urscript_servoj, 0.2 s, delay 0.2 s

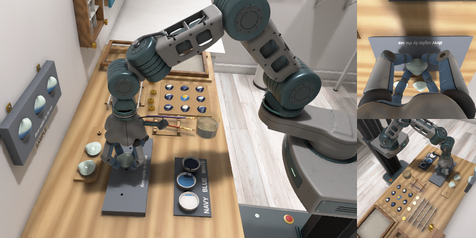R joints 15 -32 38 90 0 51 -31, 640 87 60, 1 0 -100, 66 75 0, 42, tips 0 -30 157, 31 0 158, 0 32 158, -31 0 157. Torso joints 573. Base. Camera 502 620 670, 1 -77 -64, -99 -7 8
servoj([0.2577, -0.5609, 0.6594, 1.5772, 0.0077, 0.8974, -0.5495])
rq_move(188)
set_thumb([0.000, -0.030, 0.157])
set_index([0.031, 0.000, 0.158])
set_middle([0.000, 0.032, 0.158])
set_ring([-0.031, 0.000, 0.157])
set_torso([0.573])
set_base([0.000, 0.000, 0.0000])

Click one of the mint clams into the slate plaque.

servoj([0.2498, -0.5712, 0.6493, 1.5997, 0.0008, 0.8893, -0.5273])
rq_move(211)
set_thumb([0.000, -0.025, 0.156])
set_index([0.020, 0.000, 0.154])
set_middle([0.000, 0.020, 0.154])
set_ring([-0.020, 0.000, 0.154])
set_base([0.000, 0.000, -0.0002])
